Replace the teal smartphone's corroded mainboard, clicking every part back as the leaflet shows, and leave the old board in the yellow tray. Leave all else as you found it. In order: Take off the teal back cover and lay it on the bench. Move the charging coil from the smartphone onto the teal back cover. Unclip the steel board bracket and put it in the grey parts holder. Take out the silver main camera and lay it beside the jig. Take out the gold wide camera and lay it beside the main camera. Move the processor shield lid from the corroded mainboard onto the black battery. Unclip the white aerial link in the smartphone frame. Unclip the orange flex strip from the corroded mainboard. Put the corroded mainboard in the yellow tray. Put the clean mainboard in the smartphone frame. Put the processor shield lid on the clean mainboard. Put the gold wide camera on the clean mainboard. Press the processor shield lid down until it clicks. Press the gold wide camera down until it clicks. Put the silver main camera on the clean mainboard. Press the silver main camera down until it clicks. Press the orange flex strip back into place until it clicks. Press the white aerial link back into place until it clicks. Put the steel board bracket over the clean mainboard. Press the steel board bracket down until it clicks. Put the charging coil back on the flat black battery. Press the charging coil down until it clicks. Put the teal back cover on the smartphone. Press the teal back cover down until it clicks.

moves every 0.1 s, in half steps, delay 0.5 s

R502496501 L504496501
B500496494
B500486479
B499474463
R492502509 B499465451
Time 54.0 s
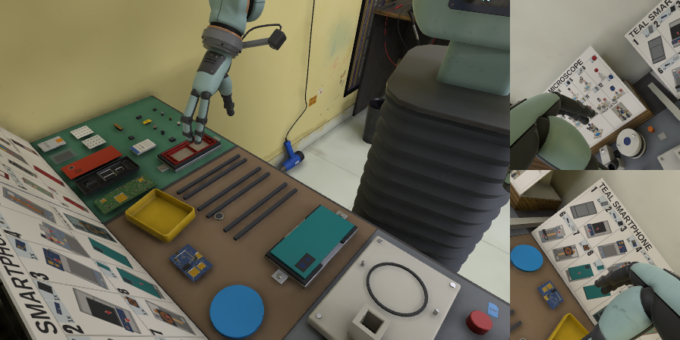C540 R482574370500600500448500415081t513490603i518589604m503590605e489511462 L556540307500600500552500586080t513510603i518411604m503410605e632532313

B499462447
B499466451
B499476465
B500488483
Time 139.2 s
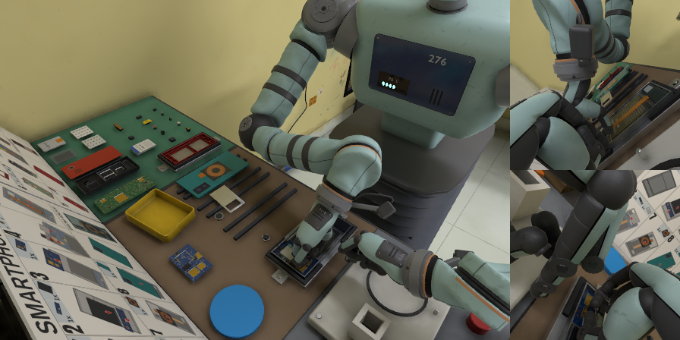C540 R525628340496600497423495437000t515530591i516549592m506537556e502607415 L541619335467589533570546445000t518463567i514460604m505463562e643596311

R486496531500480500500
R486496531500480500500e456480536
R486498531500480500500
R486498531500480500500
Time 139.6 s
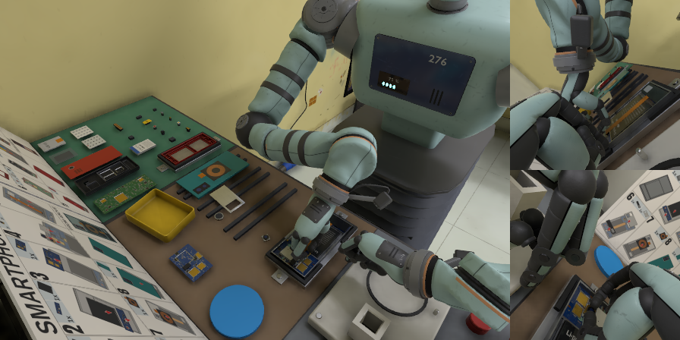C540 R524626343496600496427495432000t515530591i516549592m506537556e500606417 L541619335467589533570546445000t518463567i514460604m505463562e643596311

R486496531502480499500
R486496531501480498500
R486498531499480498500
R486498531500480500500
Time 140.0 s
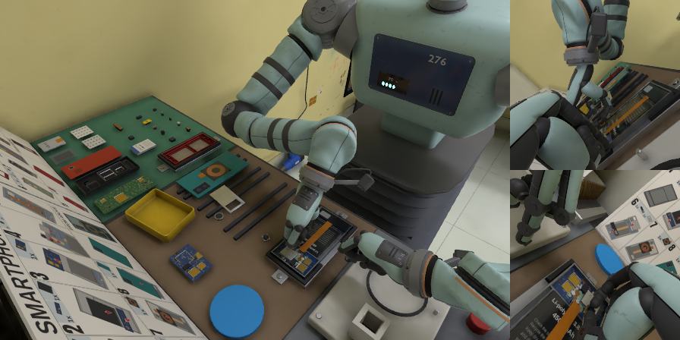C540 R520626350496600495438494422000t515530591i516549592m506537556e491604425 L541619335467589533570546445000t518463567i514460604m505463562e643596311

R486498531500480500500
R486500531500480500500
R487502529500480500500
R491508519500488500500
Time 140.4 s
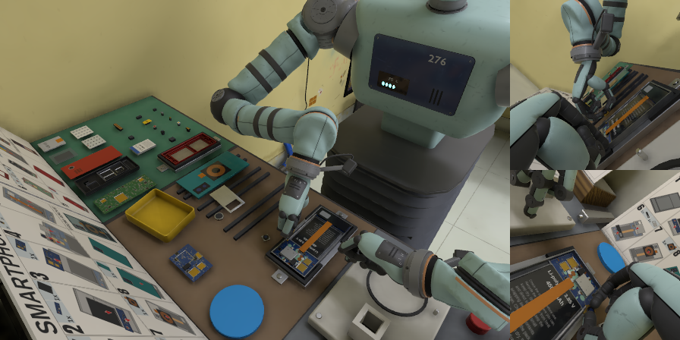C540 R517626356498600495451495413000t515530591i516549592m506537556e484600434 L541619335467589533570546445000t518463567i514460604m505463562e643596311

R497518511
R499522504
R501520502
R502516501
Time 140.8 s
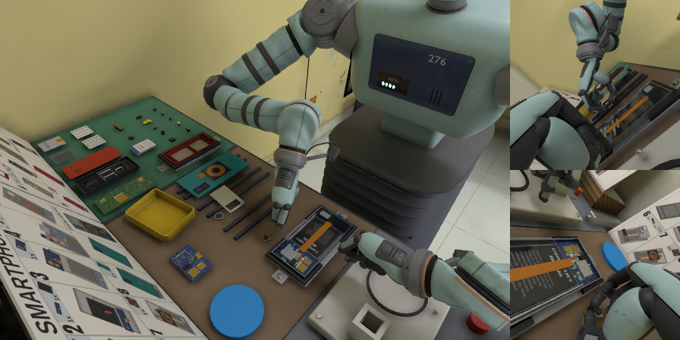C540 R514626363498600495467494406000t515530591i516549592m506537556e478595447 L541619335467589533570546445000t518463567i514460604m505463562e643596311

R501512502
hold
hold
R502498501
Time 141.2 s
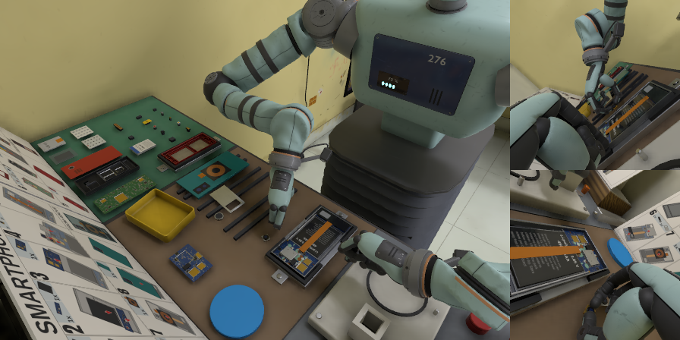C540 R513630364498600495468495405000t515530591i516549592m506537556e478596450 L541619335467589532570546445000t518463567i514460604m505463562e643596311

hold
hold
hold
R501498502500498500500t501502499i500498499
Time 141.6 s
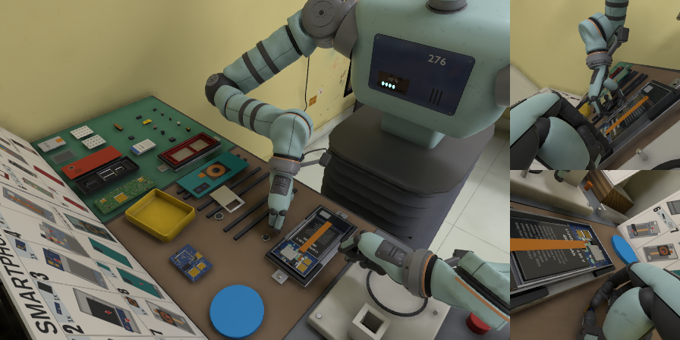C540 R513633365498600495468495405001t515530591i516549592m506537556e479598451 L541619335467589532570546445000t518463567i514460604m505463562e643596311

Rt500500501i500499500
R501498502500500500500t500499500i500501500
Rt500498500i500502500
hold
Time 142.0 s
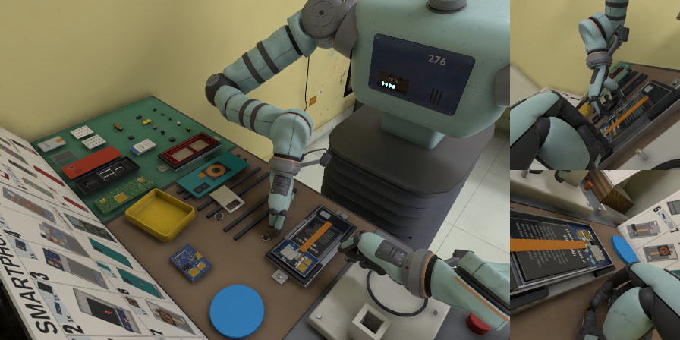C540 R513633364498600495468495405001t515530591i516549592m506537556e479598451 L541619335467589532570546445000t518463567i514460604m505463562e643596311

Rt500499500i500501500
Rm500500503
R501492502 L503492503
R501486502m500500504 L505486503502500501500
R500474500t500501499m500500503 L505486503
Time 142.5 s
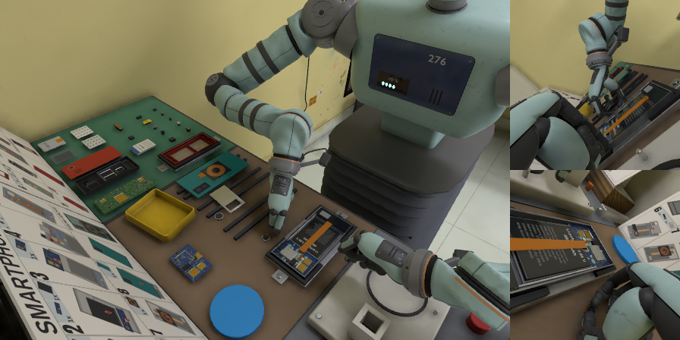C540 R513633365498600495469495405003t515528591i516550592m506537556e479598451 L541619335467589532570546445000t518463567i514460604m505463562e643596311

R502458499 L502492501
R496448487500504500500i499500499m500500502
R488448464502514499500i499500500e491474446
R484458453504518499500
R486468458502514499500
